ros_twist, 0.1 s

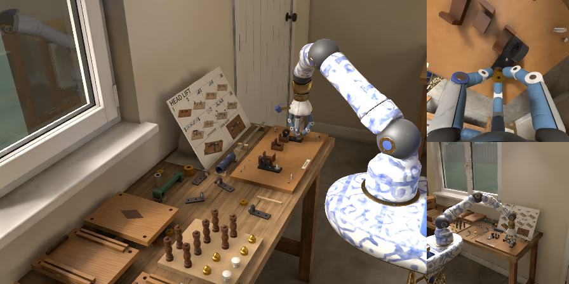R 456 -389 55, 0 0 -100, 9 -100 0, 19, tips 0 -17 145, 16 9 146, -15 9 145. Base. Camera -14 1174 893, 43 -77 -47, -88 -46 -5

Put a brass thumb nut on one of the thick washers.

twist: {linear: {x: -0.001, y: 0.002, z: -0.028}, angular: {x: 0.00, y: 0.00, z: 0.00}}
gripper: {position: 0.004}
thumb: {thumb_x: 0.000, thumb_y: 0.000, thumb_z: 0.000}
index: {index_x: 0.000, index_y: 0.000, index_z: 0.000}
middle: {middle_x: 0.000, middle_y: 0.000, middle_z: 0.000}
cmd_vel: {linear: {x: 0.000, y: 0.000}, angular: {z: 0.00}}
